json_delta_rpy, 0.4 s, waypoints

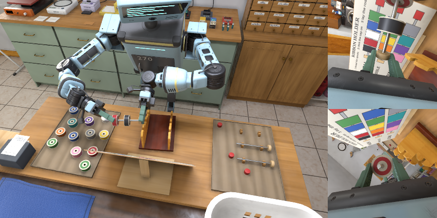R 625 -77 207, 27 92 -29, -56 -9 -82, 49. L 603 50 207, 92 0 -40, -40 -8 -91, 30. Base. Camera 1209 262 955, -67 -12 -73, -17 98 0

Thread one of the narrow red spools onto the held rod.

{"right": {"position": {"x": -0.2, "y": 0.1, "z": -0.7}, "rotation": {"roll": -0.1, "pitch": 0.0, "yaw": 0.0}, "grip": 0.36}, "left": {"position": {"x": 9.4, "y": -55.2, "z": -0.6}, "rotation": {"roll": -0.1, "pitch": 0.0, "yaw": -0.1}, "grip": 0.00}, "base": {"forward": -0.1, "left": 0.0, "turn_left": 0.0}}
